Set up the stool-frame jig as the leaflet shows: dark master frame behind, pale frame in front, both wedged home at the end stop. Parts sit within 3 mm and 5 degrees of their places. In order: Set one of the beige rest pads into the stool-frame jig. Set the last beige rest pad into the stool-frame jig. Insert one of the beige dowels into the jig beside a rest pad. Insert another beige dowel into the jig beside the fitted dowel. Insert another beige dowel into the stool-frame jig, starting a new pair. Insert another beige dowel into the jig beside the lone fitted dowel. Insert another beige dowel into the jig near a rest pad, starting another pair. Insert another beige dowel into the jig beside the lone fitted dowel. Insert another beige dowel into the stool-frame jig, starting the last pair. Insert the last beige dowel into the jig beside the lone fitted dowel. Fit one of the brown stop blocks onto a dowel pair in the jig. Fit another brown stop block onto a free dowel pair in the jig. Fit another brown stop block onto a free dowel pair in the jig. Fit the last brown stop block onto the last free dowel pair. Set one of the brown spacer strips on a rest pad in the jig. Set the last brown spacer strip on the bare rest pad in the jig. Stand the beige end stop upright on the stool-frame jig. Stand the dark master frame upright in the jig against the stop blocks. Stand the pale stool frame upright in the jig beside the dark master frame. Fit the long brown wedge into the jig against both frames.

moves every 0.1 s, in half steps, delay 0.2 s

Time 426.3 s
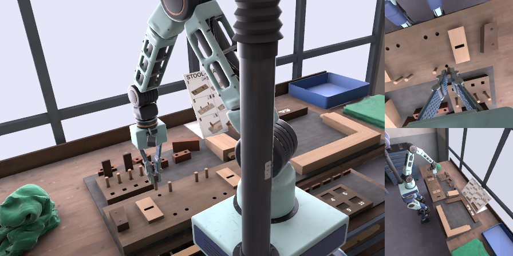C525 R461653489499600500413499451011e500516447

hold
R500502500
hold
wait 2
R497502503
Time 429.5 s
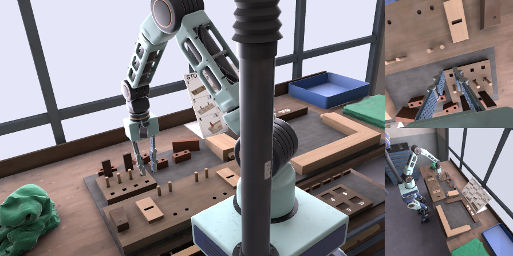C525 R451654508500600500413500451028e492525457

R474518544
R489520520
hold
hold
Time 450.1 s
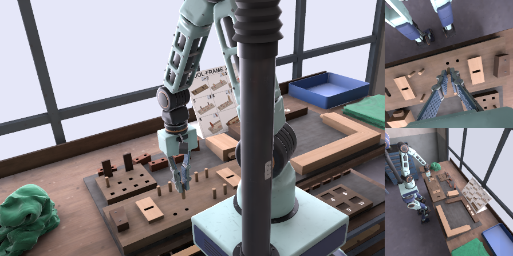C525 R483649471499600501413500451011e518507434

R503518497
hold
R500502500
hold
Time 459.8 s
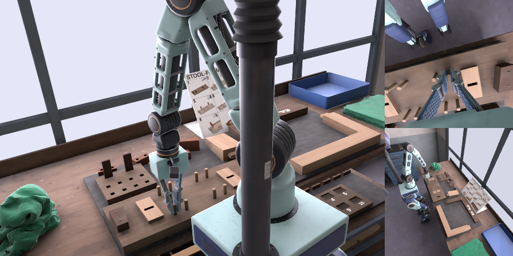C525 R476663464499600500413499450011e502513440

R501504498500500500510
hold
hold
hold
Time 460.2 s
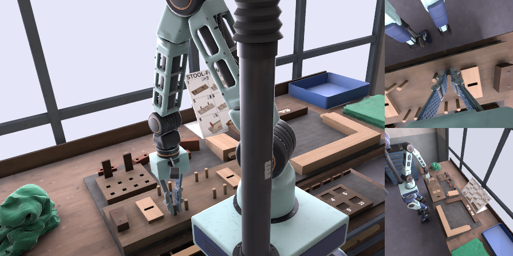C525 R476664464499600501413499450016e502513440

R499496502
R499478502e517488480
R499458502500500500540e532480467
R492450506500500500540
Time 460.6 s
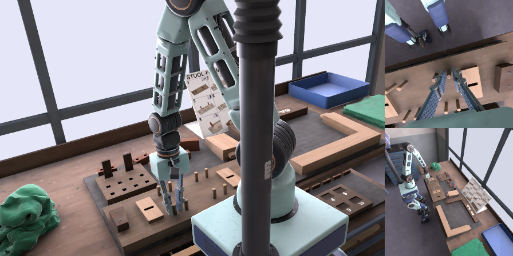C525 R476664464499600501413499450021e502513440

R481456520500502500540
R459472544498504499540
R438486566498504499540
R423494581500506500533
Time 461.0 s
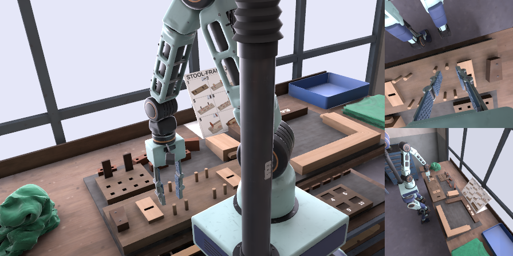C525 R474654466498600501413499451044e509509434

R419496586500506500500
R416494589500508500500
R414494592502508501500
R416494589502506501500
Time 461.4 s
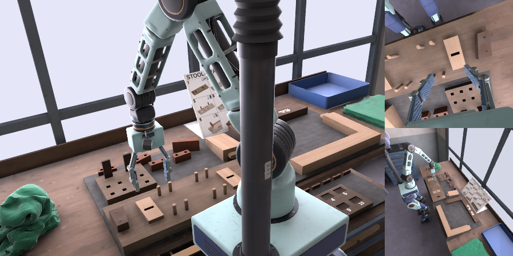C525 R457651485499600499411499455091e499515441

R416494589502506501500
R415494591502506501500
R414494592502506501500
R414494592502508501500
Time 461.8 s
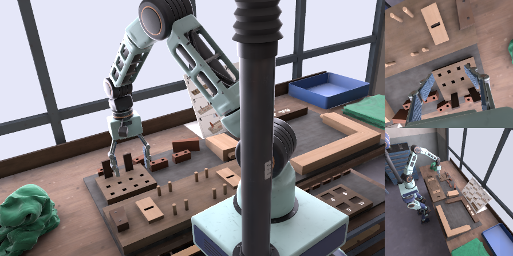C525 R438650504500600499408500460091e487526451

R415496591502508501500
R420500584503506503500
R426508577503504503500
R438528563503504503500
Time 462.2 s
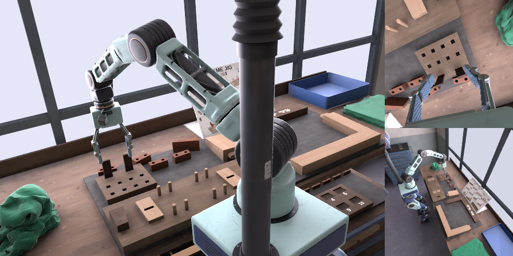C525 R420649524501600499406500465091e476543463

R448556553502504501500
R468566533
R482560516
R492536506
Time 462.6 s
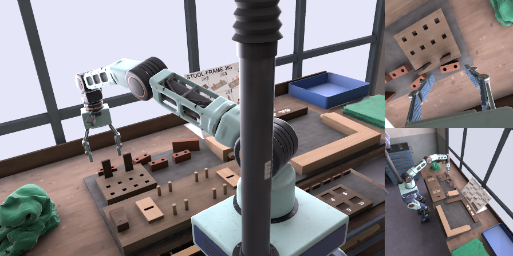C525 R408657536501600499405501468091e469568474

hold
hold
hold
R498500499
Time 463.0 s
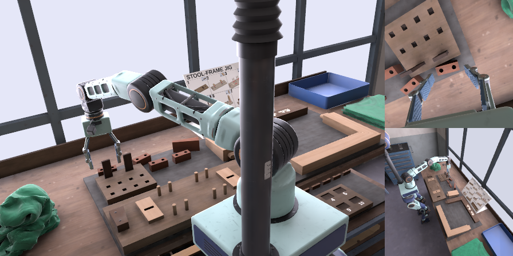C525 R407664537500600500405500468091e468577477

hold
hold
R502502501
R503514500
R504528498500498500500
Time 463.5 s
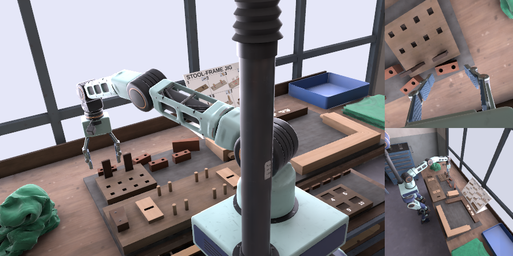C525 R407663537500600500405500468091e468577477

R503532497
R500528500
R500516500
hold
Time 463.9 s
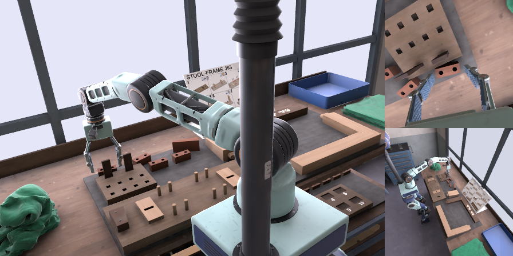C525 R407667537500600500406500467091e468578477

hold
R500500500502500501471
hold
hold
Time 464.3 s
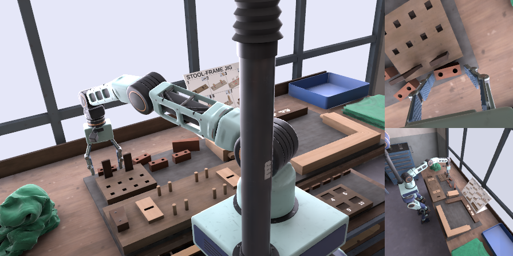C525 R407670537500600500406500467091e468579477

hold
hold
hold
hold
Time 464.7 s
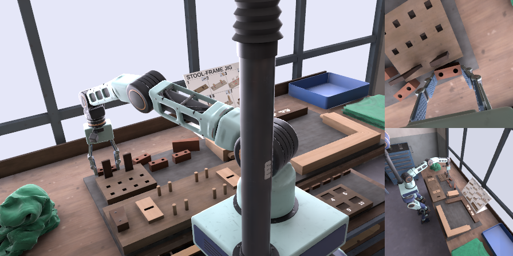C525 R407670537499600501406500467069e468578477

R500500500500500500490
hold
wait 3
R500478500
R502452501
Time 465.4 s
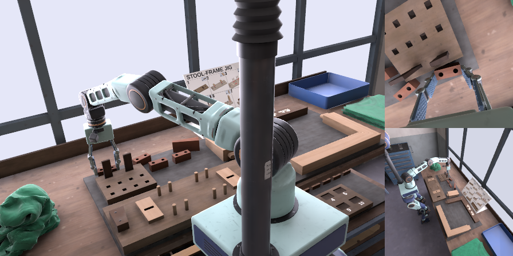C525 R407670537499600500406499467069e468577477

R502426501
R505414497
R521406484498498499500
R540410468498496499500e519394458
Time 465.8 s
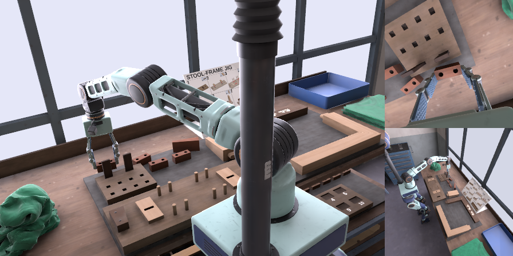C525 R407661537499600501406499467069e469572476

R563440451498494499500
R578472440498494499500
R593494431498492499500
R602502423500490497500
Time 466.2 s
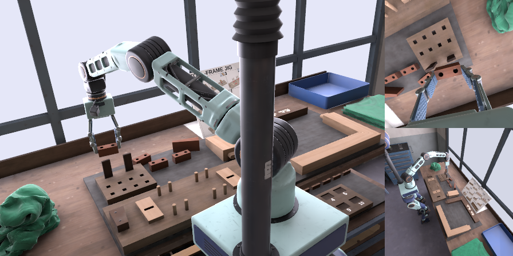C525 R415644531499600501407499464069e473551468

R606510419500490497500
R603512419497492497500
R602512423497492497500
R601510425497492497500
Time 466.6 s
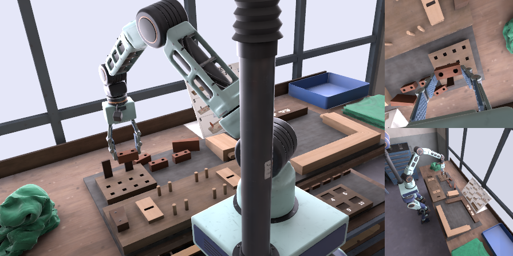C525 R434643517499600501409499459069e485529456

R590510432498492499500
R570510446498494499500
R548516464498496496500
R529522477
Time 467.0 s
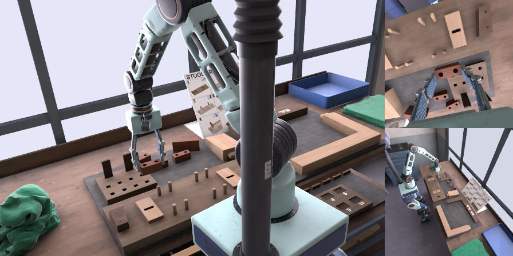C525 R458646499498600501412499453069e498517447

R516522487498498499500
R508516494
R503510500
hold
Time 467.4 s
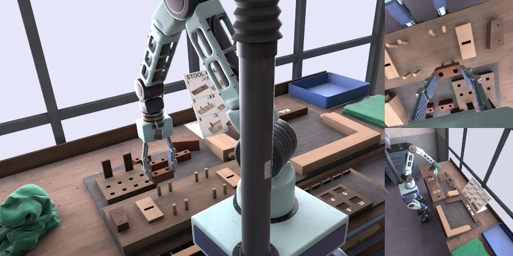C525 R465650493500600500413500451069e501515446

hold
hold
hold
R501510498
R500520497
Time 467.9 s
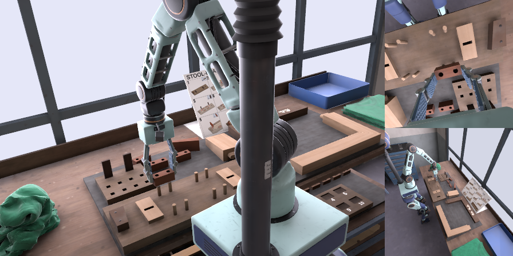C525 R466651493500600500413500450069e501516447

R498524499502502501500
R499524502
R500526500500500500500
R500530500
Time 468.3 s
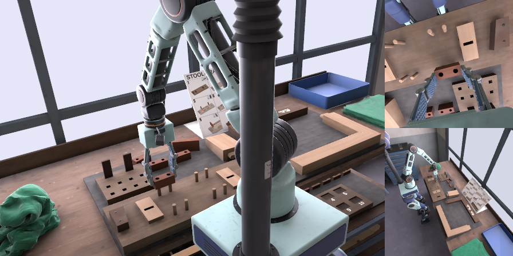C525 R466655493499600500413500451069e499517448

R499534502
R500530503
R499518502
hold
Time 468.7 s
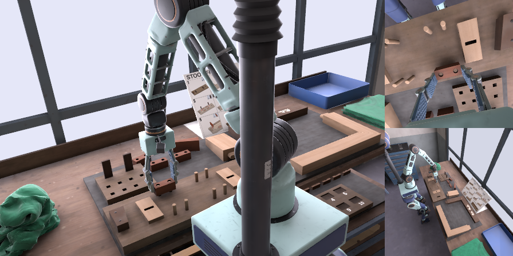C525 R465662493500600500413500451069e495520452

hold
R499506502500500500510
hold
hold
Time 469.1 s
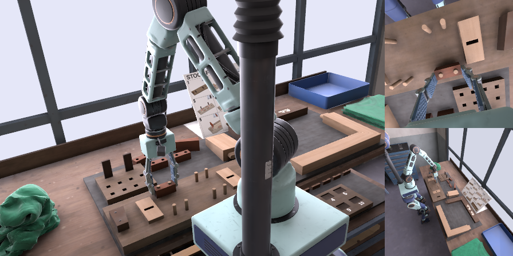C525 R466663493500600500413500451069e494521453

hold
R501484498
R501464498
R495444509500498500511
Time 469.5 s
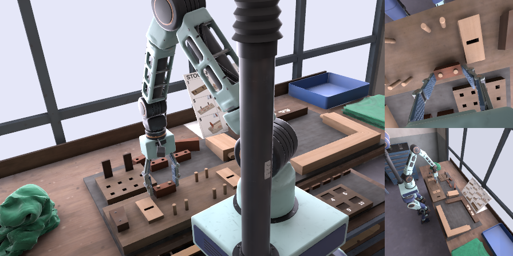C525 R465664494500600500413500451079e494521453

R487434525500496500500
R474446554500494500500
R457468587500490500500
R447490609498486499500
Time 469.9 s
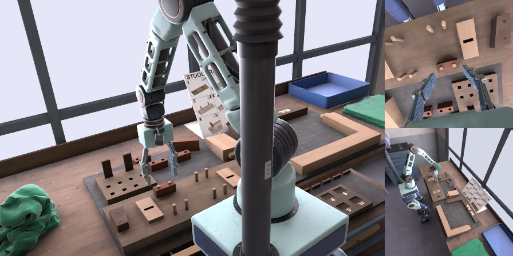C525 R464653496499600500414500450086e499517449

R445498618500486500500e456558562
R443498619500486500500
R443498616502486501500
R442502618502486501500
